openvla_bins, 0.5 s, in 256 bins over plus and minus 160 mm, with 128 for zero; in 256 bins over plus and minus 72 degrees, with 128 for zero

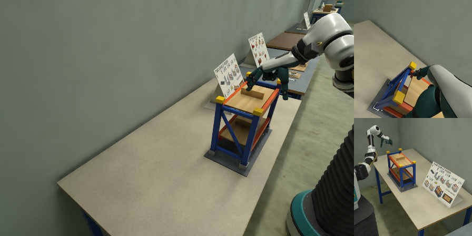R 300 -88 662, 0 83 56, -80 -34 49, 96, tips 15 -12 123, 23 106 124, 7 106 125, -10 40 63, -22 40 57. Base. Camera 679, 0 -83 -56

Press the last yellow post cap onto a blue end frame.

139 103 101 128 128 128 255 128 128 128 128 128 128 128 128 128 128 128 130 129 128 129 128 128 128
